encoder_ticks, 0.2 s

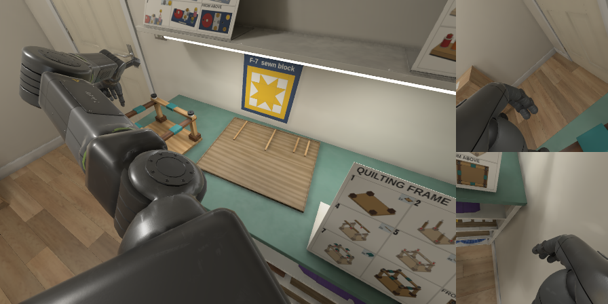R joints 119 101 -112 137 -105 82 -133, 276 -376 204, -25 4 -97, 95 -16 -26, 96, tips 15 -12 123, 21 106 124, 4 106 125, -13 107 122, -28 104 102. L joints 63 115 -98 50 80 -47 66, -59 931 200, -5 11 -99, 42 -90 -12, 50, tips 15 -14 124, 23 -79 126, 7 -79 126, -10 -40 66, -21 -40 60. Torso joints 365. Base. Head 62 46. Camera 27 72 618, 33 61 -72, 88 -47 0
3397,3199,772,3608,850,2987,532,96,15,-12,123,21,106,124,4,106,125,-13,107,122,-28,104,102,2761,3359,930,2620,2957,1514,2803,50,15,-14,124,23,-79,126,7,-79,126,-10,-40,66,-21,-40,60,365,0,0,2048,2753,2569

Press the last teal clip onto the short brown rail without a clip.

3397,3197,772,3607,850,2986,533,96,15,-12,123,21,106,124,4,106,125,-13,107,122,-28,104,102,2803,3397,883,2596,2982,1550,2737,50,16,-14,124,23,-79,126,7,-78,126,-10,-40,66,-22,-40,59,365,0,0,2048,2754,2569
